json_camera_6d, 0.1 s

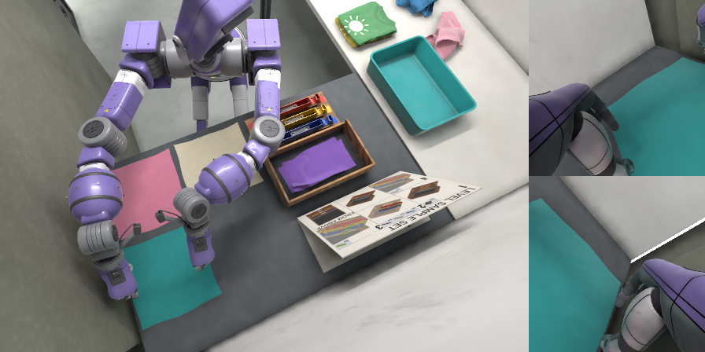R -383 308 798, -27 41 87, 42 87 -28, 27, tips 15 18 124, 15 76 125, 6 43 74, -10 40 66. L -197 236 830, -17 34 93, -28 -92 29, 27, tips 15 -17 124, 15 -76 125, 6 -43 74, -10 -40 66. Base. Camera 933, 4 -32 -95
{"right": {"position": [-0.383, 0.308, 0.798], "rotation": [0.869, -0.291, 0.400, 0.417, 0.866, -0.275], "gripper": 0.027, "thumb": [0.015, 0.018, 0.124], "index": [0.015, 0.076, 0.125], "middle": [0.006, 0.043, 0.074], "ring": [-0.010, 0.040, 0.066]}, "left": {"position": [-0.197, 0.236, 0.830], "rotation": [-0.944, 0.214, -0.251, -0.283, -0.916, 0.285], "gripper": 0.027, "thumb": [0.015, -0.017, 0.124], "index": [0.015, -0.076, 0.125], "middle": [0.006, -0.043, 0.074], "ring": [-0.010, -0.040, 0.066]}, "base": [0.000, 0.000, 0.000]}

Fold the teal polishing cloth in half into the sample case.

{"right": {"position": [-0.389, 0.320, 0.822], "rotation": [0.869, -0.290, 0.401, 0.417, 0.866, -0.277], "gripper": 0.027, "thumb": [0.015, 0.018, 0.124], "index": [0.015, 0.075, 0.125], "middle": [0.006, 0.043, 0.074], "ring": [-0.010, 0.040, 0.066]}, "left": {"position": [-0.204, 0.247, 0.854], "rotation": [-0.944, 0.214, -0.253, -0.284, -0.914, 0.289], "gripper": 0.027, "thumb": [0.015, -0.017, 0.124], "index": [0.015, -0.076, 0.125], "middle": [0.006, -0.043, 0.074], "ring": [-0.010, -0.040, 0.066]}, "base": [0.000, 0.000, 0.000]}
